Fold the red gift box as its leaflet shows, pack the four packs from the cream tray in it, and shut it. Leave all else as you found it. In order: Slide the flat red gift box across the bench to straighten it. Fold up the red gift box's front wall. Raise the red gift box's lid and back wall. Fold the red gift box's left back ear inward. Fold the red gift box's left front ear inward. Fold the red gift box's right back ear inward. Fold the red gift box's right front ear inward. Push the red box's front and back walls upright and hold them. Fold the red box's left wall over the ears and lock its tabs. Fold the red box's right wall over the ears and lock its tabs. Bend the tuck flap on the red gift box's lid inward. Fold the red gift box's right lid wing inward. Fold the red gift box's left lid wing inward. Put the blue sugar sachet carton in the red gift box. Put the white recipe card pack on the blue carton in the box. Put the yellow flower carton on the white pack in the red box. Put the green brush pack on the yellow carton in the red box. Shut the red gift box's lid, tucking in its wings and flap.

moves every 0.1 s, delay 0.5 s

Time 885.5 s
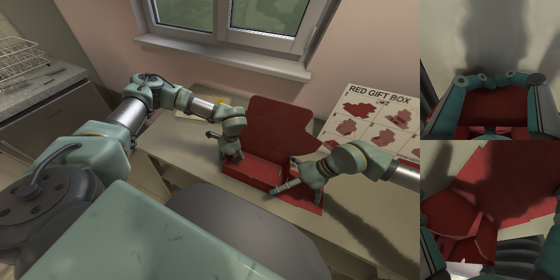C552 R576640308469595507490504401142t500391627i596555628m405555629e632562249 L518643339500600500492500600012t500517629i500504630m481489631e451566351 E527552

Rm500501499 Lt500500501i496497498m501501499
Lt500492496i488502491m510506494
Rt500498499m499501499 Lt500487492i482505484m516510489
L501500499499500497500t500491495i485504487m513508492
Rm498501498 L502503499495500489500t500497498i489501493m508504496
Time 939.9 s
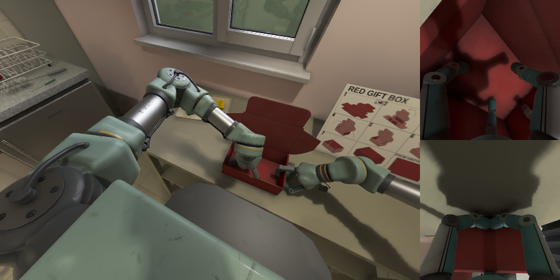C551 R573645318447581526427472438010t500493628i506503628m479513633e633570246 L540641332520595525560468574093t500550646i544475647m444473647e472562351 E527552

Rt500500503i499499502m509493498 Lm514498501
Li496490501m516498501
Li495490501m517498501
R498518498 Lm519498501
R497515498 Li494490501m519498501
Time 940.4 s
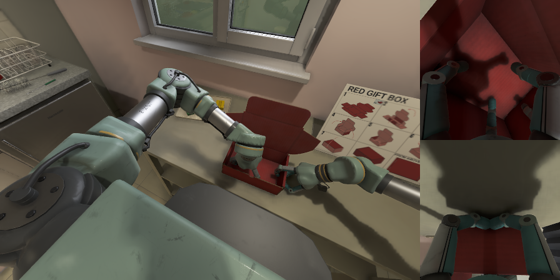C551 R573646318448581526427473438010t500493628i506503628m479514632e633571246 L540641332520595525560468573092t500550646i546475646m445474646e472562352 E527552

R497510498 Lm519498501
R497505498498500501500 Li493489501
R497502498498500500500 Li492489501m516497500
R497502498498500500500
Li491490501m512498500
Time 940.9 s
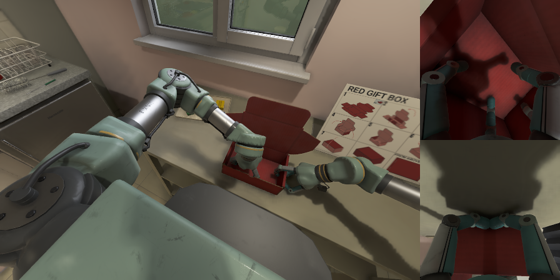C551 R573646318448581526427473438012t500492629i506503629m477514633e633571246 L540641331520595525560468573089t500550646i546475646m452474646e472562352 E527552

Rt500501500i498500499m510494496 Lm510498501
Lm507498501
Rt500503499i496499498m511494495 Lm504497501
Rm512493494 Li492490501m502496501
R497503500500500502500t500502500i498500500m510494496 Li491490502m500496502
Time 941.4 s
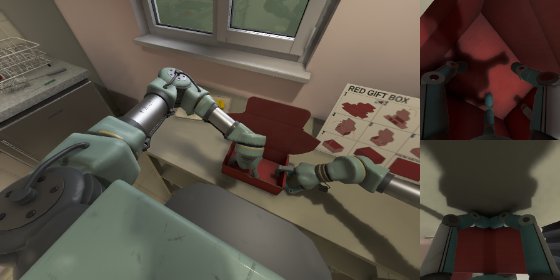C552 R572646317449583525426473438011t500491631i506503630m479512634e632569246 L540641331520595525560468574083t500550646i545474646m461474646e472562351 E527552

R496502501500499503500t500490508i509507508m501500504 Lm498496502
R495500501t500474514i526516515m488508511 Lm497496502
R495497502500499502500t500468516i532520516m482511512 Lm495496502
R495496502500499500500t500471511i531520511m483510509 Li492490501m494496502
R495497500499500499500t500471506i531520507m490506503 Lm492496502
R496499500497500496500t500472502i529518504m497502500 Lm491495502
R496499499495500492500t500478499i527516502m500500499 Lm490495502
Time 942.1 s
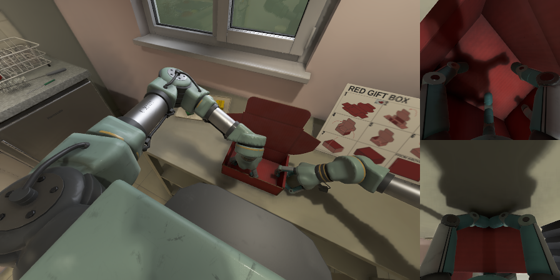C552 R572645316448582524426472439016t500488633i510504634m478512636e633569245 L539641331519595525560468573080t500550646i544475647m464475646e472562351 E527552

R497496499492500486500i523513501 Lm489494502
R497489499489500480500t500491499i519508500e488464536 Li495490501m489494502
R498477499488500475500t500499501e483452543 Lm488494502
R498463500488500473500t500507503i505499500e478442546 Li496490501m487494502e498514498
R500452501490500476500t500510503i489492501e478440538 Lm486494502
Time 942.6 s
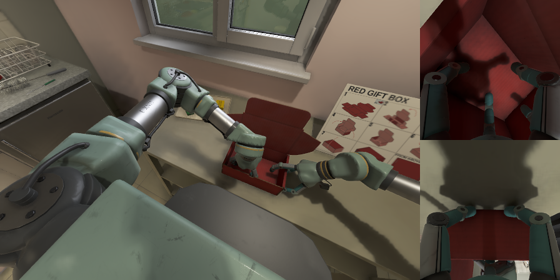C552 R572641317450583524426473438073t500456645i536523646m460523647e633566247 L539641331519595525560468573080t500550646i542475647m462476646e472562351 E527552

R501446500493500481500i485491500 Li497490501m485494501
R506440497497502494500i487492500 Lm484493501
R514435493504504513500 Li498490501m483493501
R521429490510506530500 Li499490501m483493501
R526426488515508541500 Li501490501m482493501
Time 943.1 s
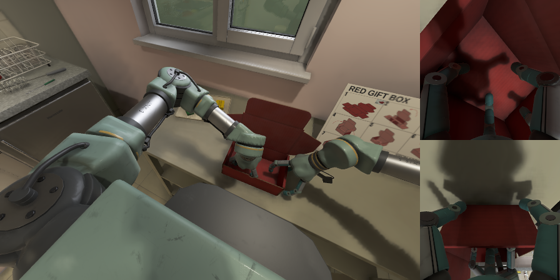C552 R571635316474596511421485441091t500449646i555532646m460523646e627550261 L539641331519595525560469573080t500550646i541475647m461476646e471562350 E527552

R528425488517509545500
R528426491518509547500 Li502490501m481492501
R528436501519507545500 Li502490501m480492500
R526455520521503541500
R525475538522500535500 Li501491502m483491500
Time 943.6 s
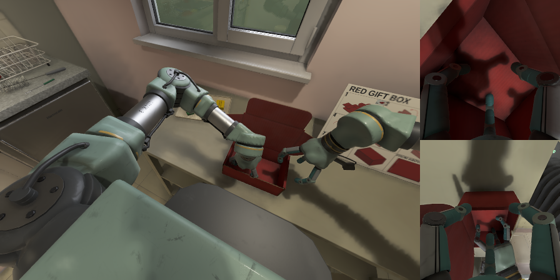C552 R575612315469594513419481444076t500454647i540523647m460523646e634541247 L539641331519595525560469573080t500550646i540475646m460476646e472562350 E527552

R523492552523498529500
R517503557522498525500 Li502491502
R508510554519498520500 Lm490491501
R496513545514499515500 Lm493492501
R484513534 Lm496493501
